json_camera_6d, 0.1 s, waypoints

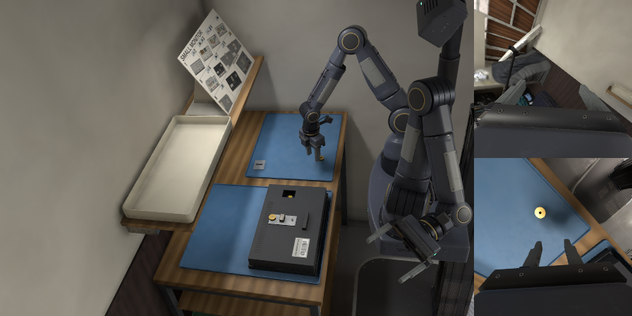R 319 -12 1917, 17 75 64, 53 48 -70, 44. L 378 252 1153, -85 48 -21, -53 -73 44, 110. Base. Camera 1370, -17 -74 -65
{"right": {"position": [0.319, -0.012, 1.917], "rotation": [0.832, -0.458, 0.313, 0.528, 0.482, -0.699], "gripper": 0.044}, "left": {"position": [0.378, 0.252, 1.153], "rotation": [-0.058, -0.487, -0.871, -0.527, -0.726, 0.441], "gripper": 0.110}, "base": [0.000, 0.000, 0.000]}

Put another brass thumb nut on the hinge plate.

{"right": {"position": [0.348, -0.038, 1.954], "rotation": [0.935, -0.328, 0.135, 0.312, 0.578, -0.754], "gripper": 0.044}, "left": {"position": [0.377, 0.253, 1.153], "rotation": [-0.053, -0.489, -0.871, -0.518, -0.732, 0.443], "gripper": 0.110}, "base": [0.000, 0.000, 0.000]}
